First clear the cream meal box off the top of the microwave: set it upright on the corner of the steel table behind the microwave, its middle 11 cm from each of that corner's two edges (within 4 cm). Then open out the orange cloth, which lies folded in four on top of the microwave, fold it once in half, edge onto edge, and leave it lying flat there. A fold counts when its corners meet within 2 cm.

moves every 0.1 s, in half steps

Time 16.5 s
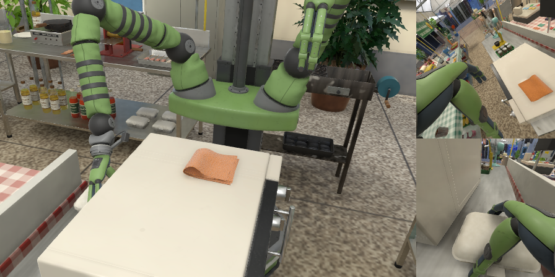C529 R439673462540590480465494406117t515473641i523605643m506605644e408547548 L552545429500600500526500597118t515527641i523390644m506390644e606500537

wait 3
R500498500
R502498500
hold
R502496500
hold
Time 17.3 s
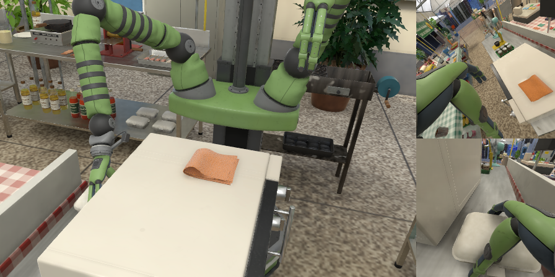C529 R439674461540590480465494406117t515473641i523605643m506605644e408547547 L552545429500600500526500597118t515527641i523390644m506390644e606500537

hold
R500498502t501508503i500493501m500496500
Rt500499500i500500501m500500501
Ri500501500m500501500
Rt500498499i500502500m500502500
Rt500497498m500502499
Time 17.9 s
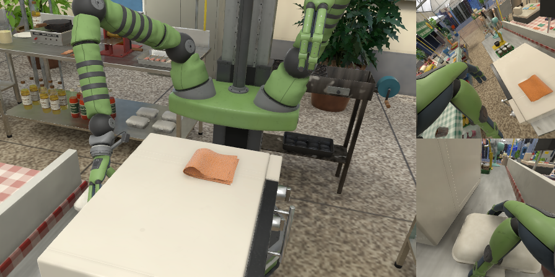C529 R439674461540590480465494406118t515472641i523607644m506607644e408547547 L552545429500600500526500597118t515527641i523390644m506390644e606500537

Ri500503500m500503500
R502498502t500491496i500511496m500510496
Rt500493497m500510496
Rt500495497i500508496m500508496
